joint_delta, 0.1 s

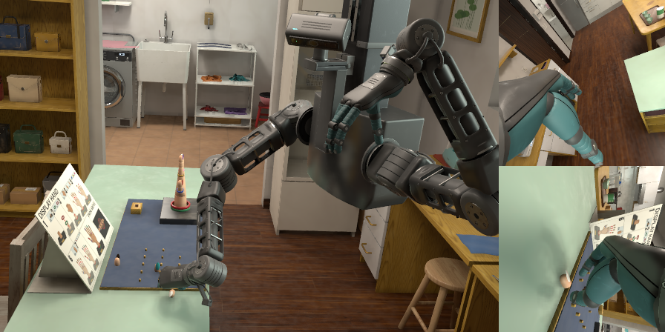R joints 60 7 -103 67 27 -109 78, 506 -144 40, -27 -69 -67, 92 -38 2, 18, tips 15 24 125, 16 70 126, 6 44 75, -10 40 66. L joints 127 80 -63 110 100 -115 32, 338 408 672, 0 0 -100, -100 0 0, 96, tips 15 12 123, 21 -106 124, 4 -106 125, -13 -107 122. Torso joints 420. Base. Camera 980 1189 980, -44 -83 -35, -89 45 7

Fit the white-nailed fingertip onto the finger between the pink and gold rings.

R482481497456490521505499t500500500i500500500m500500500r500500500 B500500500
